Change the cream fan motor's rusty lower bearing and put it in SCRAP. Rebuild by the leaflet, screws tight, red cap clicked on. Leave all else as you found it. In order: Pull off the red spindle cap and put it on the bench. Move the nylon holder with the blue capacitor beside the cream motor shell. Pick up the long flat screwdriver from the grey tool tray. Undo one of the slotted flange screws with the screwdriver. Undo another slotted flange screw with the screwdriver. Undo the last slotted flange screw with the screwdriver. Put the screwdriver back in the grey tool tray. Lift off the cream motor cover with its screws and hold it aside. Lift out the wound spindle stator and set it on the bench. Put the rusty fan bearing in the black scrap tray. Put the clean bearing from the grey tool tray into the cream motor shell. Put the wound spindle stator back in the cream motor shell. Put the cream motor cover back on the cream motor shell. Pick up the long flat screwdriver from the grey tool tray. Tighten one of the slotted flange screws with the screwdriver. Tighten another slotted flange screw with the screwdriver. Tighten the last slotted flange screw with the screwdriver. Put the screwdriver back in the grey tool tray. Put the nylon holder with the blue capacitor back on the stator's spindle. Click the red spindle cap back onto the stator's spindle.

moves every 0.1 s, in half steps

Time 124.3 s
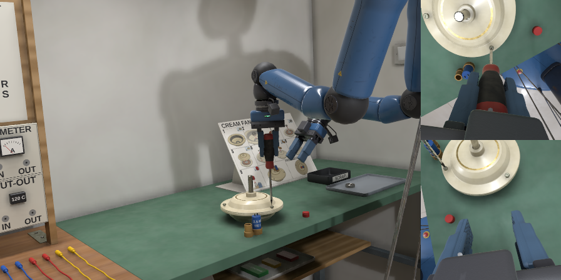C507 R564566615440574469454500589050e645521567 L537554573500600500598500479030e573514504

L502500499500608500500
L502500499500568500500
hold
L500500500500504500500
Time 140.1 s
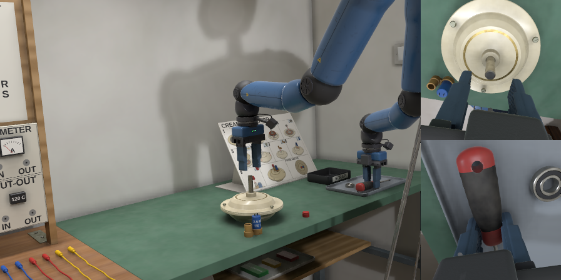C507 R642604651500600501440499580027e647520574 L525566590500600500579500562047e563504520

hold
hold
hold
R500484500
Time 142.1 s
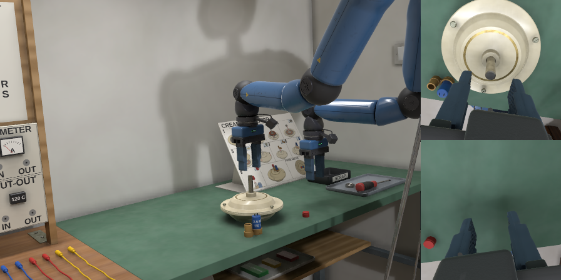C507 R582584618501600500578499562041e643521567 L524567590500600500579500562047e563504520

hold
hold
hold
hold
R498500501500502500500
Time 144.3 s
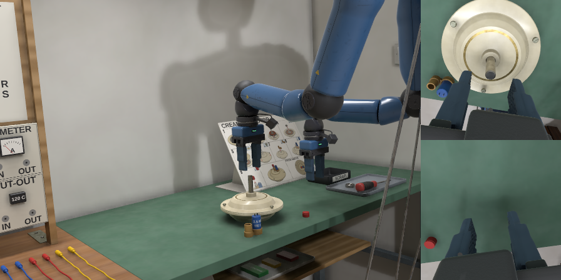C507 R582584618500600500579500562041e647521573 L524566590500600501579500562047e564512520

R509500485 L507500486 B507496500
R505500490 L505498490500502500500 B504497500
R501498494
hold
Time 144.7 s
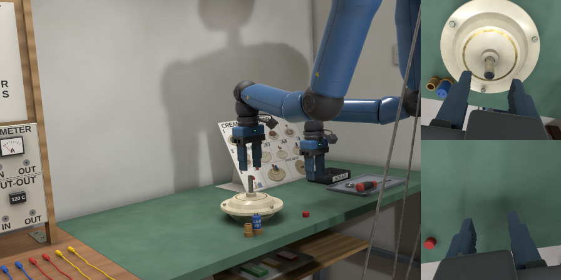C507 R582584619500600500579500562041e648521574 L525567590500600500579500561047e564514520

hold
hold
hold
hold
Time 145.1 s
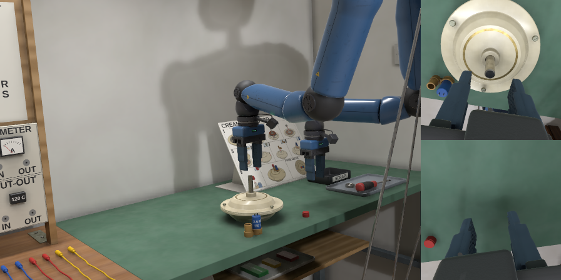C507 R582584618500600500579500562041e648521574 L525566590500600500579500561047e564513520

L498522501
L498544501
L499554498
L497554499500498500500
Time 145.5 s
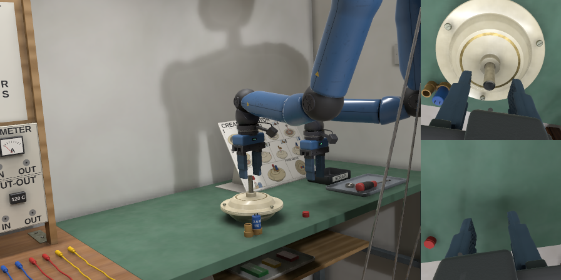C507 R582584618500600500579500562041e648521574 L525574590500600500579500561047e564513520

L498552501
L500546500
L500540500
L500534500
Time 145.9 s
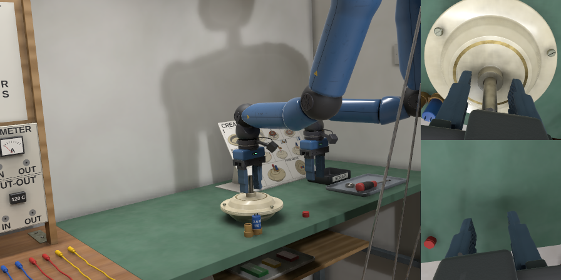C507 R582584618500600500579500562041e648521574 L524585590500600500579500562047e563513522

L500520500
hold
hold
L502498499500500500460
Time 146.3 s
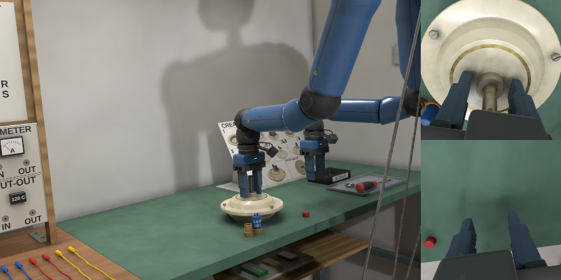C507 R582584618500600500579500562041e648521574 L524588590500600500579500562047e563513522

L502500499500500500460
L500500500500500500460
hold
L500498500500500500467
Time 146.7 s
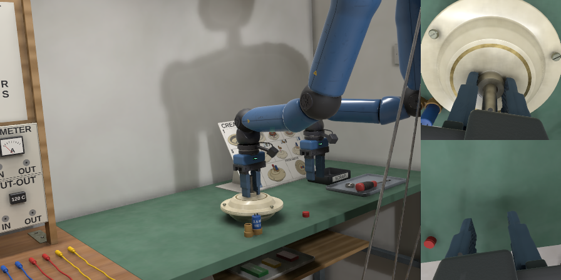C507 R582584618500600500579500562041e648521574 L524588590500600500579500562032e563513522

hold
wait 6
L501498502
hold
hold
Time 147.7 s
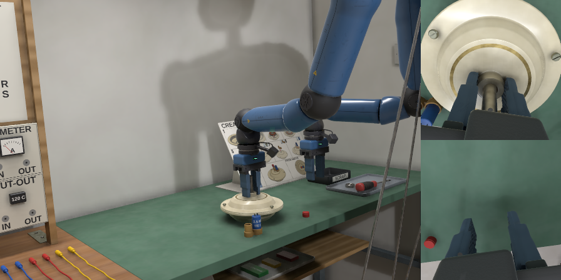C507 R582584618500600500579500562041e648521574 L524588590500600500579500562032e563513522

L501490502
L501484502
L501480502
L500482500
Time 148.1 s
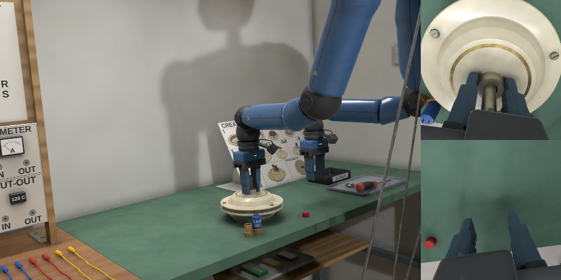C507 R582584618500600500579500562041e648521574 L524585590500600500579500562032e563513522

L500488500
hold
hold
L500472500
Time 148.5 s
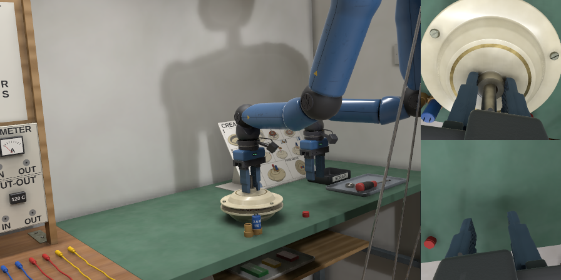C507 R582584618500600500579500562041e648521574 L524584590500600500579500562032e563513522

R496498498 L500446500
R477492486 L500424500
R453484475 L500412500
R426476462 L493410497
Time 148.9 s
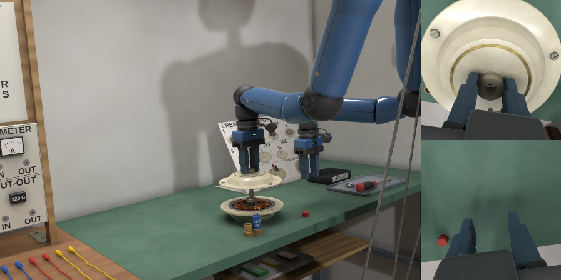C507 R574582615500600500579500562041e646521576 L524567590500600500579500562032e564513521

R406470454 L478418495
R395468449 L443446489
R393466448 L408478483
R393466448 L392496477
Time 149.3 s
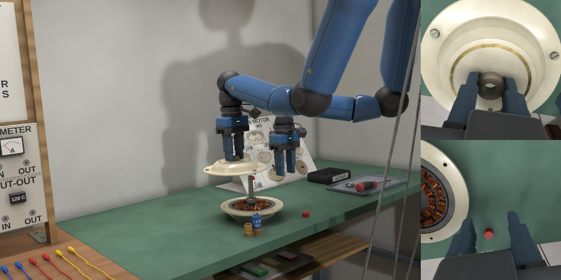C507 R552575604500600500579500562041e631521582 L510558588500600500579500562032e558511523

R393466448 L390498478
R395468449 L392496480
R404468450 L394494480
R423472459 L397494481
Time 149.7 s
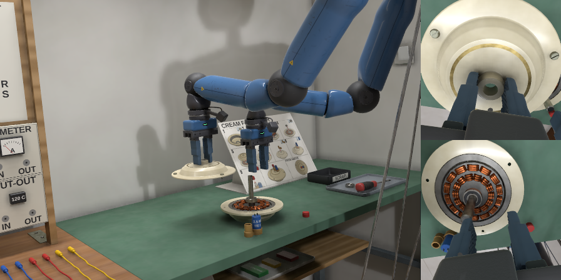C507 R532569594501600500579499562041e610516583 L489559584501600500579500562032e545504527

R447480473 L404494481
R472490487 L423494483
L446494490
L473494496
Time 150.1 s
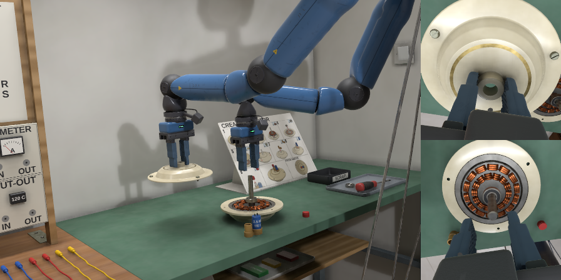C507 R524567590500600500579500562041e603513583 L470559580501600500578500562032e533495529

hold
hold
hold
hold
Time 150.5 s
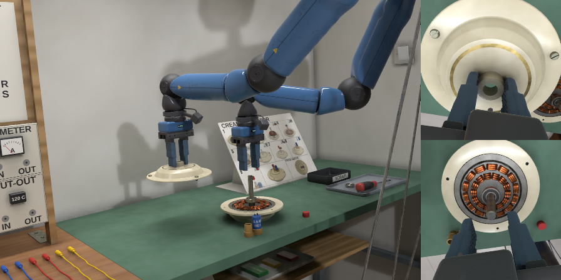C507 R524566590500600500579500562041e604513583 L470558580500600500579500562032e532494529

hold
R502524499
R504550500
R504556500
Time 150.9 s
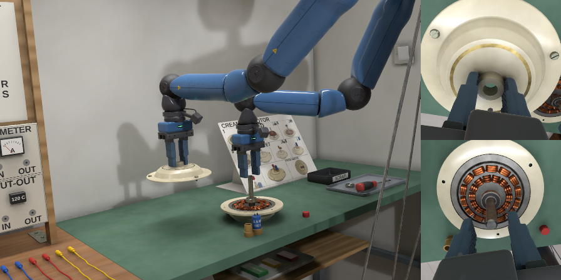C507 R524574590500600500579500562041e604513583 L470558580500600500579500562032e532494529

R502552499
R500548500
R500540500
R502522499
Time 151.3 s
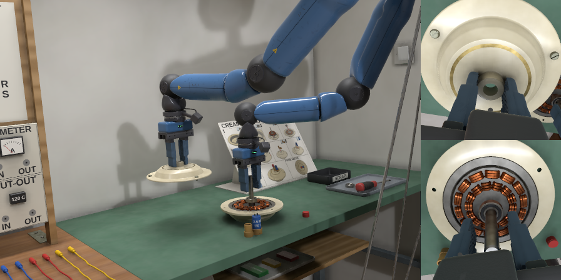C507 R524584590501600500579500562041e603513583 L470558580500600500579500562032e532494529

R502506499
hold
R502498499500500500460
hold
hold
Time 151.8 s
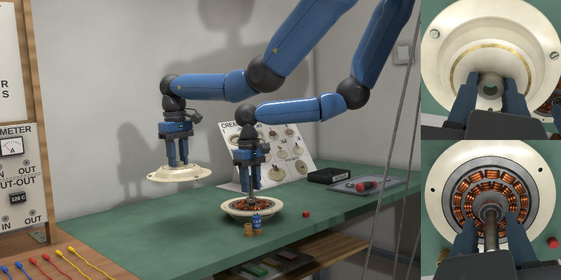C507 R524584590500600500579500562035e603513583 L470558580500600500579500562032e532494529

hold
hold
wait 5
R503498501
hold
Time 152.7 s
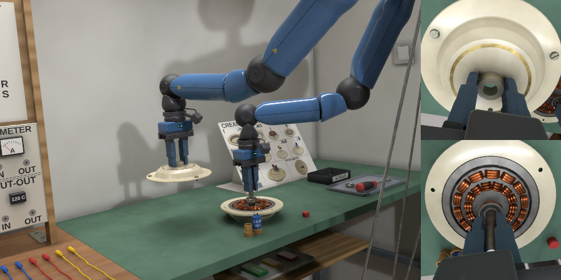C507 R524584590500600500579500562015e603513583 L470558580500600500579500562032e532494529

hold
R502474499
R503448501
R502424503
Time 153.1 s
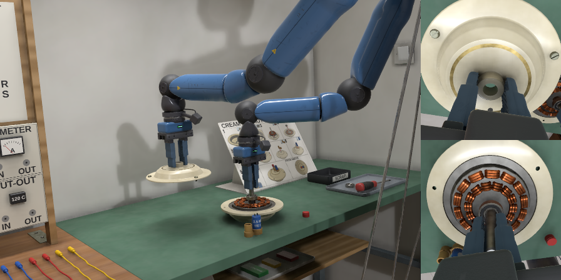C507 R525580590501600500579499562015e604514583 L470559580500600500579500562032e532494529

R510422508
R535436528
R561466551
R577492564
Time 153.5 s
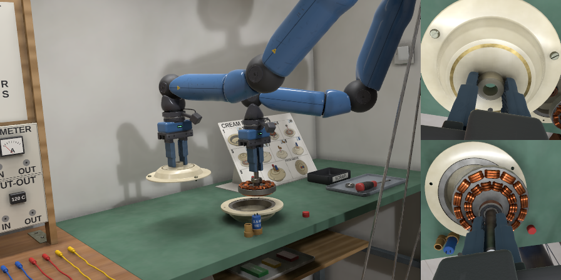C507 R532570597500600500579500562015e611516584 L470559580500600500579500562032e532494529

R578502566
R577502567
R576502565
R577502564 L502496496
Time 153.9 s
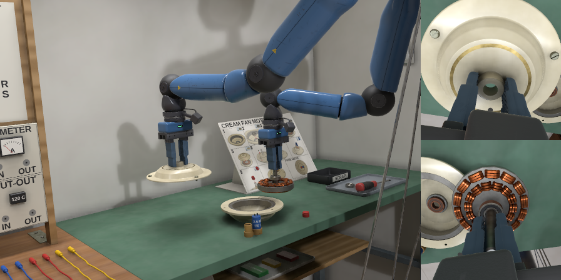C507 R549572612500600499579500562015e624519585 L470559580500600500579500562032e532494530

R574504559
R558520546
R536534529
R516534514
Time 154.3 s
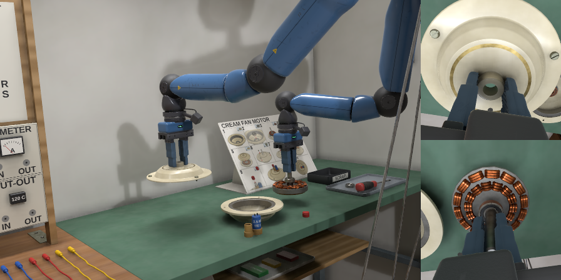C507 R561578622500600500579500562015e632521584 L470559580500600500579500562032e532494529

R504524502
R501516497
R501510497
hold
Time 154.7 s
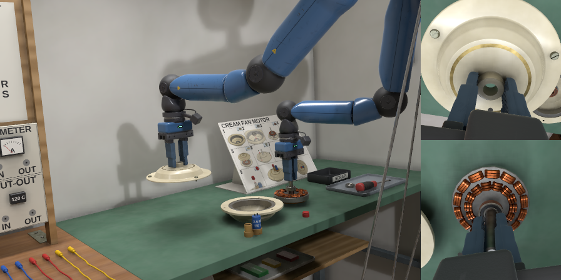C507 R562586623500600500579500562015e632521584 L470559580500600500579500562032e532494529

R503492498
hold
hold
R502488499500500500500
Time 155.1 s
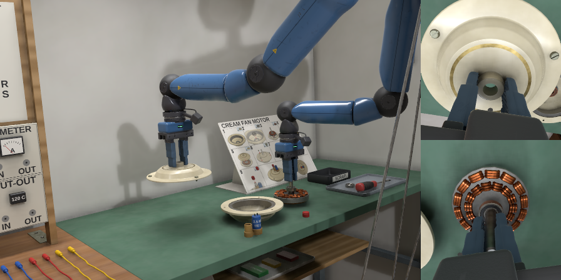C507 R562586623500600500579500562015e632521584 L470559580500600500579500562032e532494529

hold
hold
hold
R501498497501500502525
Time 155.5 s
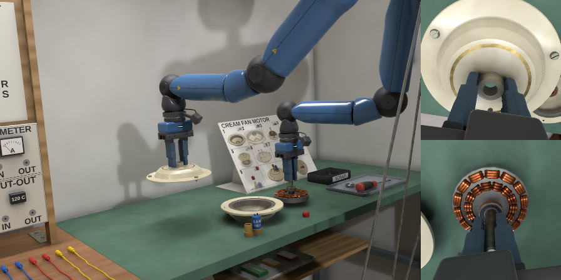C507 R562586623500600500579500562015e632521584 L470559580500600500579500562032e532494529

hold
hold
hold
hold
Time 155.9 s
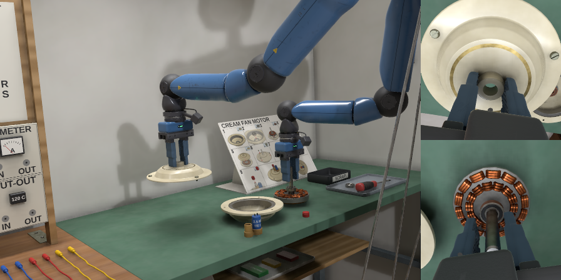C507 R562585623500600500579500562039e632520584 L470559580500600500579500562032e532494529

hold
hold
R504482500
R504458500
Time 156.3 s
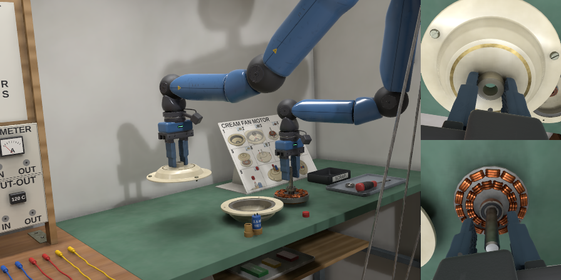C507 R562584623500600500579500562040e632521584 L470559580500600500579500562032e532494529

R501432497
R497416495499500498508
R472442475
R443484449
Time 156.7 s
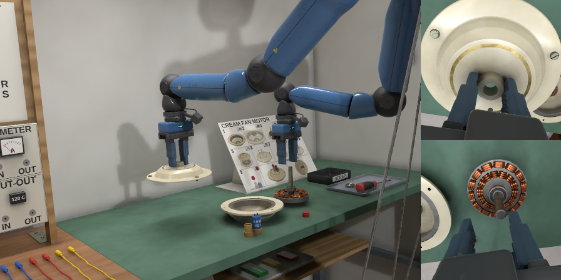C507 R559570620500600500579500562043e630520584 L470558580500600500579500562032e532494529

R423512433
R418526429
R421534430
R424540430
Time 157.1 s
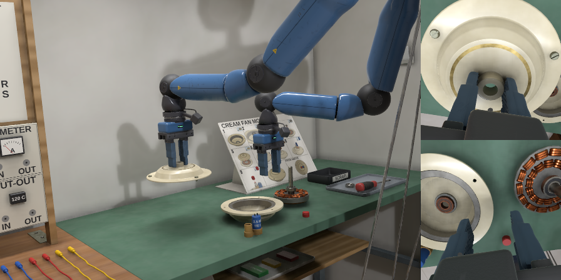C507 R540576604501600500579499562048e619518585 L470559580500600500579500562032e532494529

R426542433
R431542437
R444536450
R460526464
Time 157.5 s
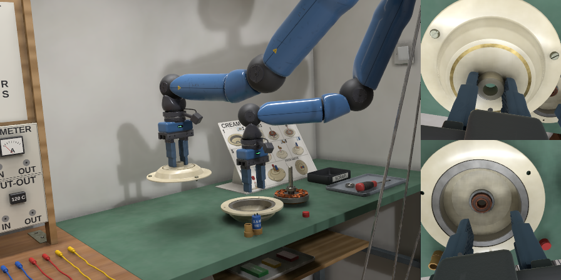C507 R526585592501600500579499562048e606514583 L470559580500600500579500562032e532494529

R480514480
hold
hold
hold
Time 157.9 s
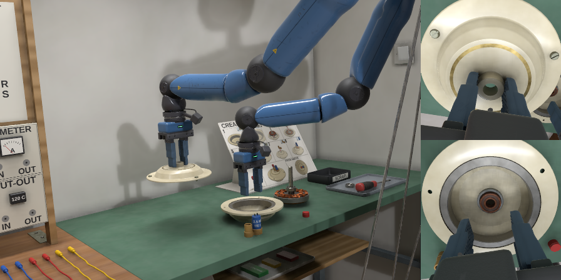C507 R525586590500600500579500562048e603513583 L470559580500600500579500562032e532494529

R500498500
hold
hold
R500524500
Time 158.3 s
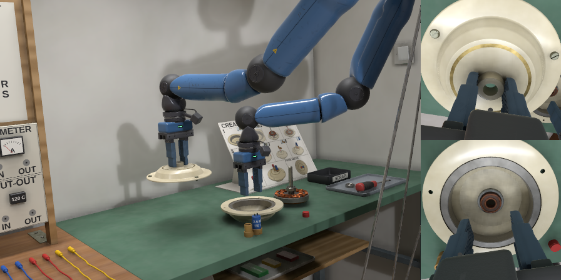C507 R525586590500600500579500562048e603513583 L470559580500600500579500562032e532494529

R500546500501500502500
R500552500
R500550500
R500546500
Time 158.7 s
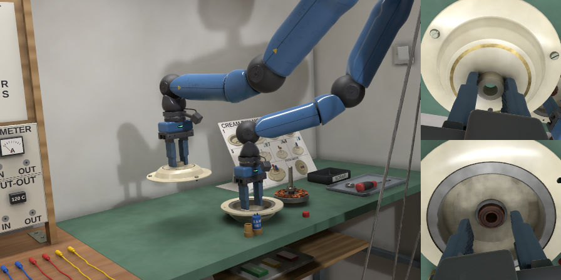C507 R524598590500600500579500562048e600511583 L470558580500600500579500562032e532494529

R500538500
R502522499
hold
hold
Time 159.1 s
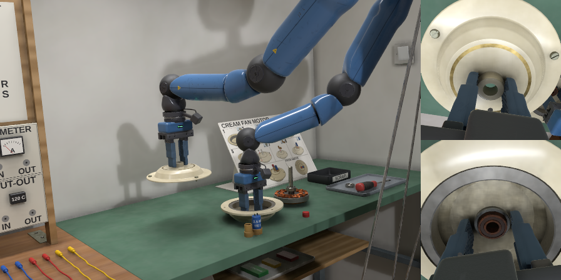C507 R524603590500600500579500562048e597510583 L470559580500600500579500562032e532494529

R503498501500500500460
R503500501500500500460
R502500499500500500460
hold
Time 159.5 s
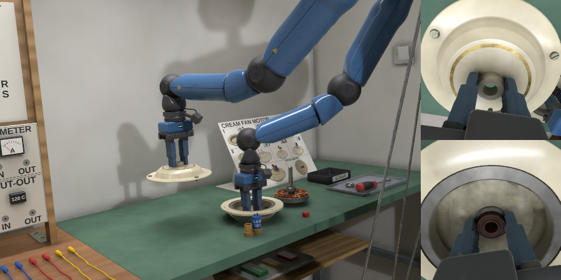C507 R524603590500600500579500562035e597510583 L470558580500600500579500562032e532494529

R500498500500500500465
hold
hold
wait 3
R502472499
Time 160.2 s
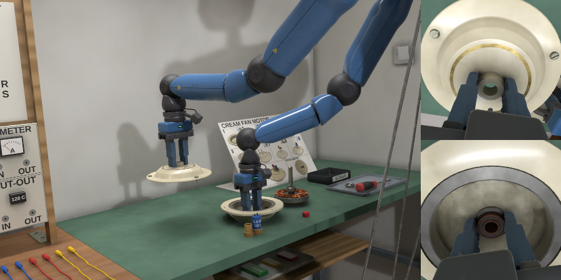C507 R524603590500600500579500562034e597510583 L470559580500600500579500562032e532494529

R503444501
R507432507
R515434524
R534456557500498500500
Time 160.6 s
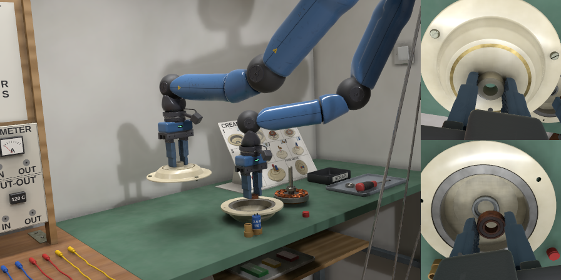C507 R526588594499600500579501562034e604513584 L470558580500600500579500562032e532494529

R552482588500496500500
R563498605502496499500
R566502610502496499500
R566502610502494499500
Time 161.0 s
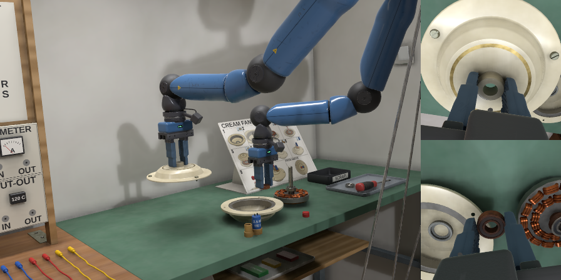C507 R538587614499600500577501564034e614517588 L470559580500600500579500562032e532494529

R568500609
R568500609502496499500
R568502609500496500500
R571502606500496500500
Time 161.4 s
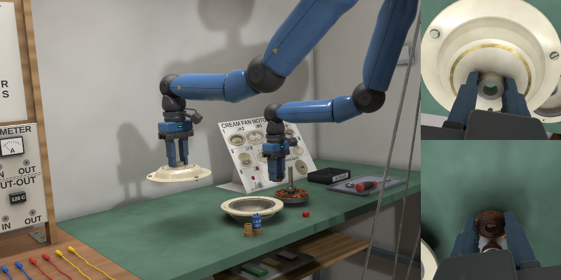C507 R554588641499600499574501567034e619517594 L470558580500600500579500562032e532494529

R577500600502496499500
R585500595502496499500
R592502591502496499500
R596502583502494499500
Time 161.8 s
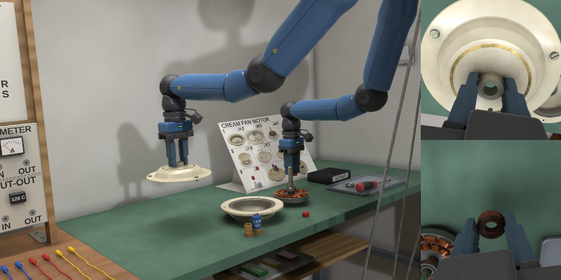C507 R570588659499600499573501569034e623517599 L470559580500600500579500562032e532494529

R600500581
R602500580502496499500
R599500579502496499500
R600500581501496497500
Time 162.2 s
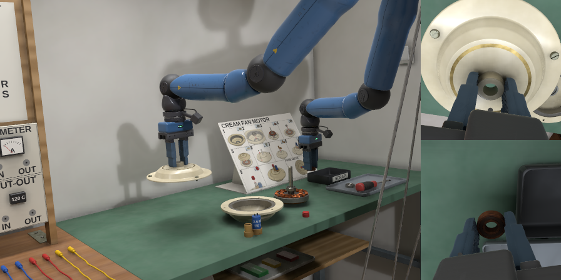C507 R595589678499600500570501572034e628516605 L470558580500600500579500562032e532494529

R599504579501496497500
R591512575502496499500
R579526563502496499500
R548544538
